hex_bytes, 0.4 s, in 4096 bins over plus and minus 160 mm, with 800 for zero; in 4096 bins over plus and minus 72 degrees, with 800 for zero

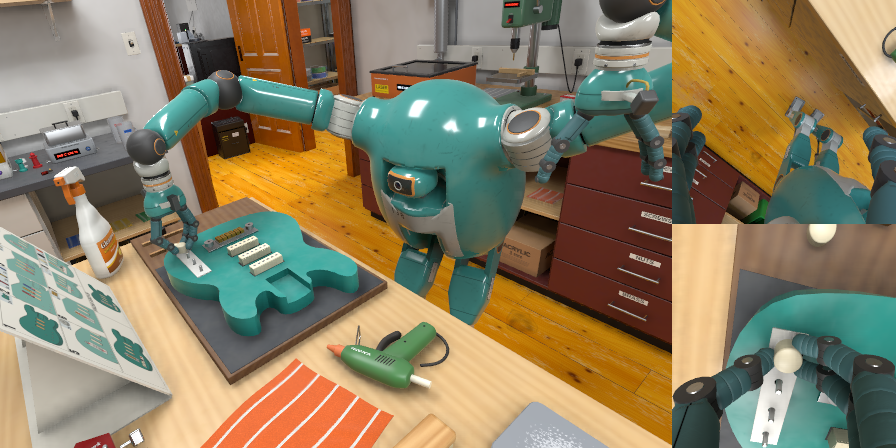R -408 454 799, 0 100 0, 58 0 81, 11, tips 0 -14 144, 12 15 145, -12 14 145. L 361 263 571, 0 100 0, -99 0 13, 126, tips 0 75 145, 12 -74 147, -12 -74 147. Base. Camera 1397, -5 48 88, 99 11 0

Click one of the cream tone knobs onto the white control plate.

7FE7FF825800800800FFF800800800800800800800800800800800800800800800000800800800800800800800800800800800800
